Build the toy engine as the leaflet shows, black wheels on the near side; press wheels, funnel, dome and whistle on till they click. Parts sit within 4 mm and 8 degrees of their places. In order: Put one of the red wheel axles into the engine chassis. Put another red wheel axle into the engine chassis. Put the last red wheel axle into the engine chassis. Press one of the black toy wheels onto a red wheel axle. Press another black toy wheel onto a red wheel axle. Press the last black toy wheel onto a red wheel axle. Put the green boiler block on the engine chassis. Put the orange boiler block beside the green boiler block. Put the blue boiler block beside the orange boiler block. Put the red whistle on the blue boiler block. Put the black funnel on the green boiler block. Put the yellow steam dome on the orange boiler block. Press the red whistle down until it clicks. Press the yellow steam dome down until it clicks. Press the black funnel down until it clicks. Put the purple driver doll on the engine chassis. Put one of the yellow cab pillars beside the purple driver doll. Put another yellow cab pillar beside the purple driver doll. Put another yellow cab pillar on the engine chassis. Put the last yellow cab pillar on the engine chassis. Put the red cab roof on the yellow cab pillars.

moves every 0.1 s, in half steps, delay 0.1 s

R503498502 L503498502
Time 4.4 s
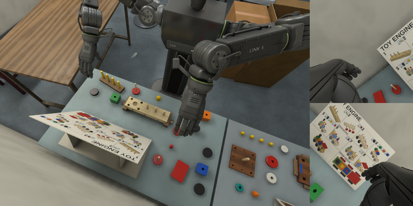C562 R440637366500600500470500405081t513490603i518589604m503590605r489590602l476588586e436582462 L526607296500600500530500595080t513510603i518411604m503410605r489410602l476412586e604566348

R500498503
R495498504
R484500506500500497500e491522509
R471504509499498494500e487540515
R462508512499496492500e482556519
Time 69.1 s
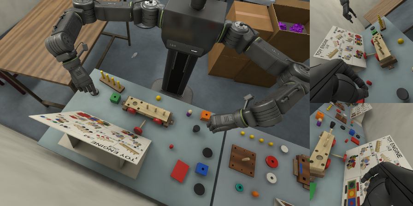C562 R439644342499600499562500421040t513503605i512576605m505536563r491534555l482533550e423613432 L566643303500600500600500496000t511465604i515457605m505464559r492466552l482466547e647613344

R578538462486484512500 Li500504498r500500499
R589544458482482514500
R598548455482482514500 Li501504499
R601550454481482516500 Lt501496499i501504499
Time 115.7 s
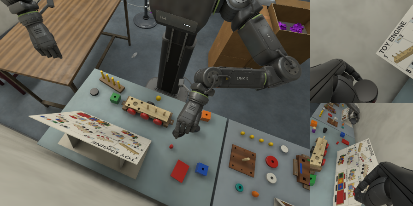C562 R418610355501600501555500417000t511535604i516543606m506537557r492535551l482533546e409579445 L528624291491588454556543571027t512489604i512436605m505462553r492464548l481465544e620601341

R576554468506492495500 L495530553485534472500
R586560465506492492500 L495534555485534472500
R594566464506490492500 L496536558486534471500
R598568462506490492500e508514437 L496540564486534471500
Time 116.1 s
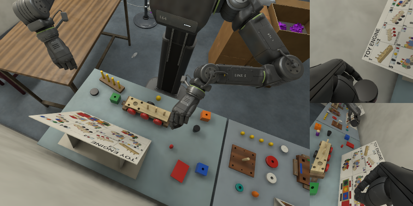C562 R430619349504600504559501419000t511535604i516543606m506537557r492535551l482533546e409580439 L527628299495585448574538556027t512489604i512436605m505462553r492464548l481465544e622601342

R599570460506490492500e513516430 L495544565485534472500
R599570460506490492500 L495548565485534472500
R601572461506490492500 L494552567485534472500e496510502
R601572461506490492500 L495554570486532471500e493510500
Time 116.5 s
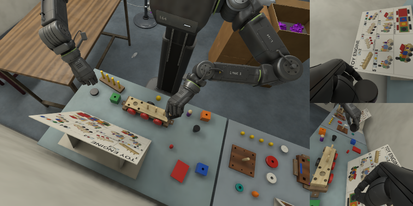C562 R449633341509599510565502424000t511535604i516543606m506537557r492535551l482533546e412585424 L526637311499579439591526532027t512489604i512436605m505462553r492464548l481465544e623604344

R598572462506490492500 L494556571486532471500
R598572462507490493500 L495558570486534471500t502491499
R598572462505490493500 L495558570485534472500
R598574462505490493500 L496558568487534474500
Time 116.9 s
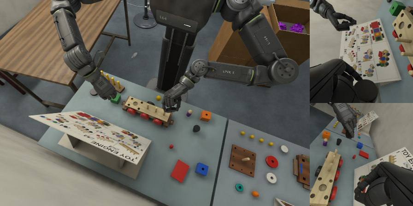C562 R467646334513598515570502428000t511535604i516543606m506537557r492535551l482533546e419592409 L524648323500574432599511511027t513489604i512436605m505462553r492464548l481465544e621607344

R597574461505490493500 L495560565487534474500
R595576462506490492500 L496562564486534471500
R595576462506490492500e576550427 L496566561486534471500
R594578464505492493500 L496568558486532471500e470522494
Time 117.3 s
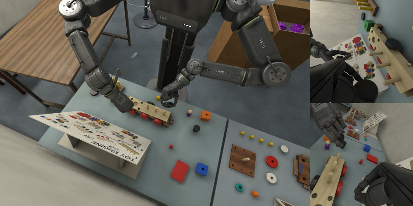C562 R483658328516597519574502433000t511535604i516543606m506537557r492535551l482533546e427599399 L524657333497568427600496492027t514489604i512436605m505462553r492464548l481465544e619611344

R591576464505492493500 L496572551485532472500t499491499
R586574468505492493500 L497578542485532472500t499490499i501511498r500500499
R580570471503492495500 L497584535489530475500t500488499i502513498l501500499
R566564476502494497500 L500582524491524481500t501486498i502515497
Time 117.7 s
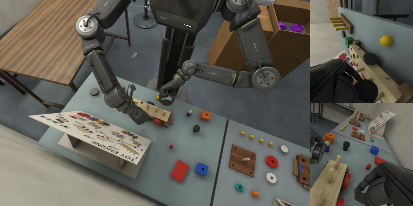C562 R499672321519595524578501437000t511535604i516543606m506537557r492535551l482533546e442608388 L523670342493562421594477474027t513489604i512436605m505462553r492464548l481465544e613615344

R553558481502496497500 L498574516495516487500t501484498i502516497
R537550489 L499560509496508492500t501482497i502518496e480520503
R525540496500498497500 L498546503498504496500t501481497i502519496
R513526499 L499526502
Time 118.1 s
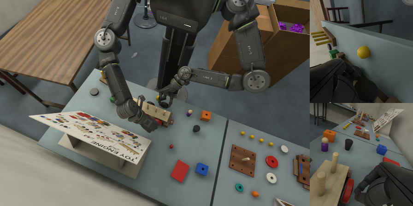C562 R511684317520594528580500440000t511535604i516543606m506537557r492535551l482533546e460617382 L522685345490558419587466465026t513488604i513436605m505462553r492464547l482465543e609621345

Lt501487498i502513497
Lt501492499i501508498
hold
Li500509499
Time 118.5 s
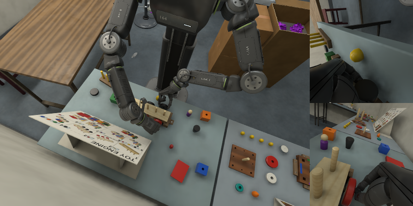C562 R512687317521594527580499440000t511535604i516543606m506537557r492535551l482533546e461618382 L522687345490558419587466464027t513489604i513436605m505462553r492464547l482465543e608622345

Lt500490499
Lt500488499i501512498
Lt500490499i501510498
R498496503 L498500503t500492500i501509499
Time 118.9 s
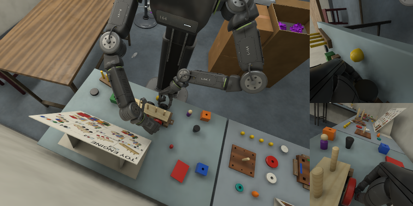C562 R512687317521594527580499440000t511535604i516543606m506537557r492535551l482533546e461618382 L522687345490558419587466464027t513489604i512436605m505462553r492464547l482465543e608622345

hold
R498498503 Ll500500501
Lt500491499
hold
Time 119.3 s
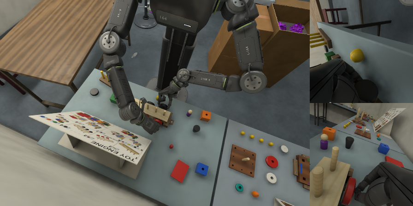C562 R511687317521594527580499440000t511535604i516543606m506537557r492535551l482533546e461618382 L522687345490558419587466464027t513489605i512436605m505462553r492464547l482465543e608622345

hold
R503496507 L500496500
R505494511t501502498i501498499 L500494497501498498500
R508494513 L501494496
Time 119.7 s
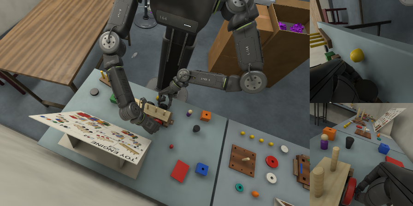C562 R512687317521594527580500440000t511535604i516543606m506537557r492535551l482533546e461618382 L522687345490558419587466464027t513489605i512436605m505462553r492464547l482465543e608622345

R508494513 L501494496501496498500
R506496512t501503499i500498499 L501496496
L499496494
L498498496
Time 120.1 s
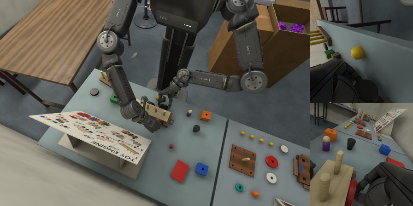C562 R513686319521594527580499440000t511535603i517543605m506537557r492535551l482533546e459618383 L522686343492559420588466466027t513489605i512436605m505462553r492464547l482465543e608621345

Ri500497499 L498498496
L496500495
Rt501494501i499504501m500500505r500499505l500499504 L496500492
Rt501496500i499500500m500500503r500499503l500500503
